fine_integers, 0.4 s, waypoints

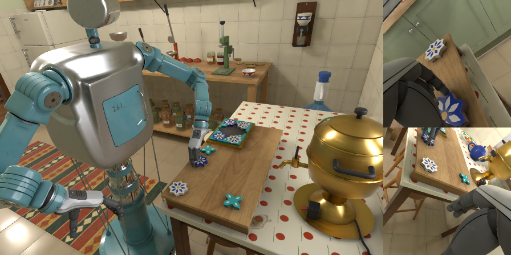R 307 -369 196, 0 0 -100, 57 82 0, 96, tips 15 -12 123, 21 106 124, 4 106 125. L 363 104 86, 0 0 -100, -18 98 0, 37, tips 15 -11 124, 15 -83 125, 6 -44 74. Base. Camera 750 -607 694, -42 77 -48, 89 45 -8
30739,-36890,19557,9412,29956,-30,9600,1509,-1206,12307,2121,10566,12424,406,10634,12532,36256,10429,8571,2872,-31255,63,3721,1516,-1100,12424,1492,-8285,12527,645,-4357,7402,0,0,0

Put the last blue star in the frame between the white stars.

30746,-36914,19555,9411,29955,-34,9600,1500,-1198,12309,2123,10560,12426,403,10630,12534,36291,10456,8522,3003,-31239,69,1658,1599,-2361,12334,1579,-6857,12438,645,-4357,7102,13,-3,0
